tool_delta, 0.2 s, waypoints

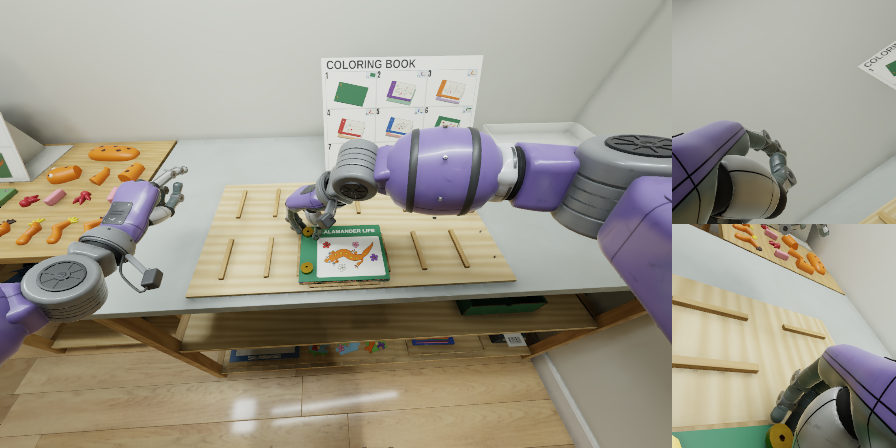R -62 417 337, 1 100 0, -84 1 55, 25, tips 15 26 124, 24 66 125, 6 67 125, -10 42 60. L -320 344 355, 3 66 75, -3 75 -66, 0, tips 33 -78 95, 29 -110 121, 5 -40 64, -10 -38 59. Base. Head -3 49. Camera 458, 0 76 65, 100 0 0

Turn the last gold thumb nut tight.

R499501499499500460500t500500499i500501500m500500500r500499504 L500500500500500500500t500500500i500500500m500501500r500500500 B500500500 E496499
